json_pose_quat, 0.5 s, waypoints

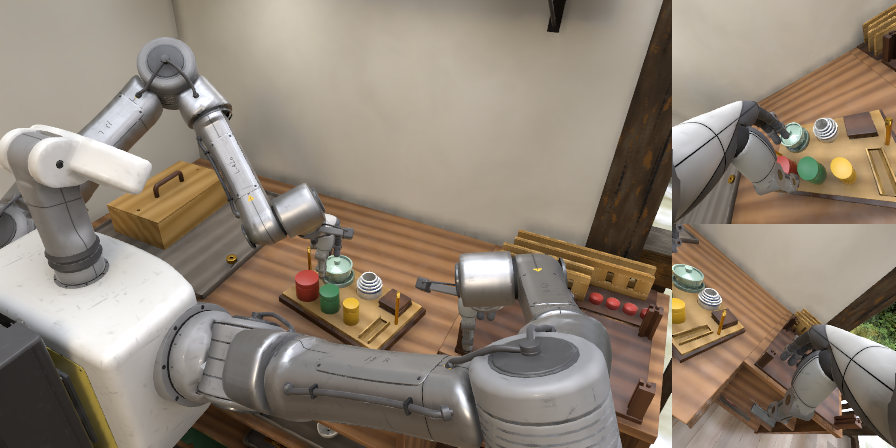R 446 -442 176, 0 0 -100, 100 9 0, 70, tips 12 8 134, 25 94 136, 6 94 135, -11 94 131. L 503 -114 162, 2 0 -100, -96 -27 -2, 57, tips 13 -14 134, 26 -87 136, 7 -87 135, -11 -44 71. Base. Camera -247 -572 866, 71 41 -57, 49 -87 -2
{"right": {"position": [0.446, -0.442, 0.176], "rotation": [0.000, 0.673, 0.740, 0.001], "gripper": 0.070, "thumb": [0.012, 0.008, 0.134], "index": [0.025, 0.094, 0.136], "middle": [0.006, 0.094, 0.135], "ring": [-0.011, 0.094, 0.131]}, "left": {"position": [0.503, -0.114, 0.162], "rotation": [0.008, -0.797, 0.603, -0.008], "gripper": 0.057, "thumb": [0.013, -0.014, 0.134], "index": [0.026, -0.087, 0.136], "middle": [0.007, -0.087, 0.135], "ring": [-0.011, -0.044, 0.071]}, "base": [0.000, 0.000, 0.000]}

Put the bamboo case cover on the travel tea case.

{"right": {"thumb": [0.011, 0.007, 0.134], "middle": [0.006, 0.093, 0.135]}, "left": {"position": [0.503, -0.115, 0.168], "rotation": [0.009, -0.797, 0.603, -0.007], "gripper": 0.064, "thumb": [0.012, -0.008, 0.135], "index": [0.026, -0.095, 0.137], "middle": [0.007, -0.092, 0.136], "ring": [-0.011, -0.043, 0.078]}}
